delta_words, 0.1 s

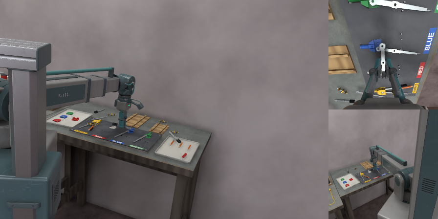R -146 554 1362, 0 100 0, -34 0 -94, 10. Base. Camera 607, 4 31 95, 99 -13 0

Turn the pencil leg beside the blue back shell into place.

R right 9 near 10 ccw 22 close 3 B500500500
